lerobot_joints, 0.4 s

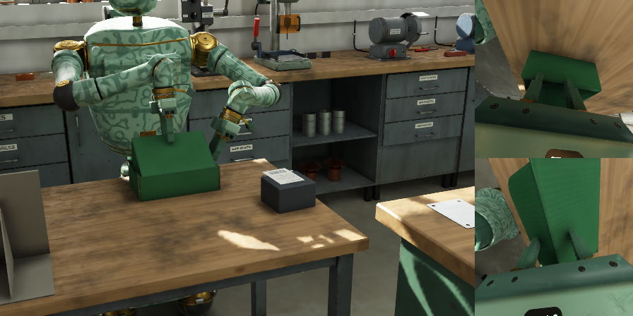R joints 86 12 -73 98 116 -130 37, 486 -2 150, 14 1 -99, 99 1 14, 57. L joints 64 39 -54 98 113 -98 -14, 517 131 85, 0 -49 -87, 100 -2 1, 40. Torso joints 258. Base. Camera 2147 -378 644, -89 32 -32, 35 94 -2
{"right_j1.pos": 86.2, "right_j2.pos": 11.6, "right_j3.pos": -72.8, "right_j4.pos": 97.9, "right_j5.pos": 116.2, "right_j6.pos": -130.5, "right_j7.pos": 37.1, "right_grip.pos": 52, "left_j1.pos": 63.7, "left_j2.pos": 39.2, "left_j3.pos": -53.6, "left_j4.pos": 97.9, "left_j5.pos": 112.9, "left_j6.pos": -97.9, "left_j7.pos": -14.2, "left_grip.pos": 37, "t1.pos": 258.2, "forward.pos": 0.0, "left.pos": 0.0, "turn_left.pos": 0.0}

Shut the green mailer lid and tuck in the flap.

{"right_j1.pos": 83.1, "right_j2.pos": 12.6, "right_j3.pos": -73.3, "right_j4.pos": 105.3, "right_j5.pos": 103.8, "right_j6.pos": -131.1, "right_j7.pos": 40.1, "right_grip.pos": 41, "left_j1.pos": 63.7, "left_j2.pos": 38.9, "left_j3.pos": -53.8, "left_j4.pos": 97.4, "left_j5.pos": 113.0, "left_j6.pos": -98.2, "left_j7.pos": -14.4, "left_grip.pos": 37, "t1.pos": 257.6, "forward.pos": -0.1, "left.pos": 0.2, "turn_left.pos": 0.0}
